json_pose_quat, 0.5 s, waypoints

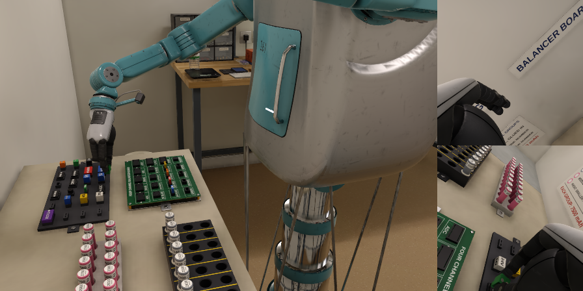R 462 -201 79, 0 -1 -100, 33 95 -1, 1, tips 15 36 124, 16 59 126, 7 45 63. L 517 -36 506, 0 0 -100, -100 0 0, 96, tips 15 12 123, 21 -106 124, 4 -106 125. Base. Camera 397 654 476, -23 -89 -39, -97 25 0
{"right": {"position": [0.462, -0.201, 0.079], "rotation": [0.000, 0.166, 0.986, -0.003], "gripper": 0.001, "thumb": [0.015, 0.036, 0.124], "index": [0.016, 0.059, 0.126], "middle": [0.007, 0.045, 0.063]}, "left": {"position": [0.517, -0.036, 0.506], "rotation": [0.001, -0.707, 0.707, -0.002], "gripper": 0.096, "thumb": [0.015, 0.012, 0.123], "index": [0.021, -0.106, 0.124], "middle": [0.004, -0.106, 0.125]}, "base": [0.000, 0.000, 0.000]}

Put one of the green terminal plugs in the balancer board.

{"right": {"position": [0.373, -0.165, 0.080], "rotation": [-0.004, -0.271, 0.963, 0.002], "thumb": [0.016, 0.046, 0.121], "index": [0.018, 0.048, 0.122], "middle": [0.007, 0.044, 0.063]}, "left": {"rotation": [0.001, -0.707, 0.707, -0.003]}}
